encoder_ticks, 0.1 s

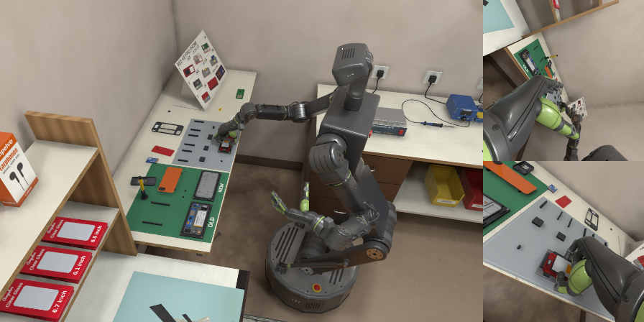R joints 44 13 -48 90 25 -76 36, 548 -9 20, -2 10 -99, 97 26 0, 17, tips 17 24 107, 17 68 108, 6 44 63, -10 43 56, -22 42 51. L joints -37 -8 97 134 137 -89 57, 118 347 266, 57 -77 28, -81 -49 32, 96, tips 15 12 123, 21 -106 124, 4 -106 125, -13 -107 122, -28 -104 102. Torso joints 415. Base. Camera -53 1158 1193, 29 -65 -70, -91 -42 2
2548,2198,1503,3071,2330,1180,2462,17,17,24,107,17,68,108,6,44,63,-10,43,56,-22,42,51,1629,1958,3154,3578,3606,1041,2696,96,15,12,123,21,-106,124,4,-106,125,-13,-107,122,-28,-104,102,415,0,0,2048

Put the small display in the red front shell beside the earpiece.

2544,2199,1503,3070,2328,1186,2462,2,17,29,105,18,61,105,6,45,63,-10,44,56,-21,41,51,1629,1958,3154,3578,3606,1041,2696,96,15,12,123,21,-106,124,4,-106,125,-13,-107,122,-28,-104,102,415,0,0,2048
